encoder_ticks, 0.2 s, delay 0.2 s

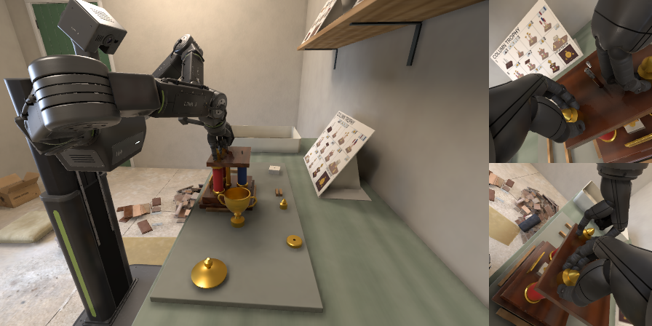R joints 115 40 -109 112 122 -48 -28, 433 -39 192, 1 -3 -100, 3 100 -3, 19, tips 13 25 103, 20 57 105, 6 58 105, -8 33 51, -17 33 47. L joints 141 23 -129 130 81 -61 111, 434 72 193, -1 0 -100, -99 -15 1, 17, tips 14 -25 104, 20 -53 105, 5 -57 105, -8 -34 53, -18 -33 48. Torso joints 672. Base. Camera 567 -709 440, -6 93 -37, 100 6 0
3355,2504,810,3323,3438,1497,1732,19,13,25,103,20,57,105,6,58,105,-8,33,51,-17,33,47,3653,2311,583,3526,2966,1354,3315,17,14,-25,104,20,-53,105,5,-57,105,-8,-34,53,-18,-33,48,672,0,0,2048

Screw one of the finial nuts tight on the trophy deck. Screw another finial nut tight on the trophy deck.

3573,2425,626,3508,2935,1568,2815,4,14,38,99,19,49,103,5,49,101,-8,34,49,-17,34,44,3548,2546,626,3499,3056,1610,2488,2,13,-41,99,19,-47,103,5,-48,102,-8,-34,49,-17,-34,45,671,0,0,2048
